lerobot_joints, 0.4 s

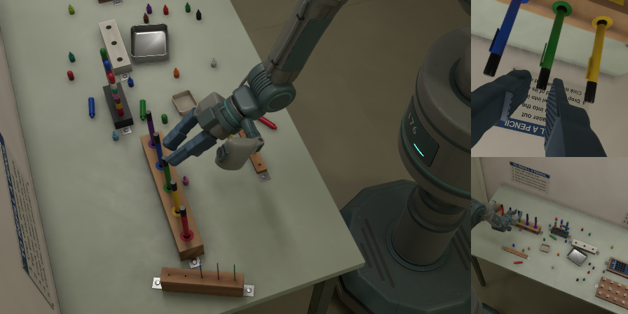R joints 3 44 116 -13 -36 5, 717 -5 171, 83 8 -55, -10 99 0, 22. Torso joints 235. Base. Camera 755 701 1217, -13 -54 -83, -97 24 -1
{"j1.pos": 3.1, "j2.pos": 43.8, "j3.pos": 115.6, "j4.pos": -12.6, "j5.pos": -36.5, "j6.pos": 5.3, "grip.pos": 25, "t1.pos": 234.8, "forward.pos": 0.0, "left.pos": 0.0, "turn_left.pos": 0.0}

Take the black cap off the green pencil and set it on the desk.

{"j1.pos": 3.0, "j2.pos": 45.8, "j3.pos": 111.5, "j4.pos": -13.1, "j5.pos": -34.5, "j6.pos": 6.0, "grip.pos": 25, "t1.pos": 234.8, "forward.pos": 0.1, "left.pos": -0.1, "turn_left.pos": 0.0}
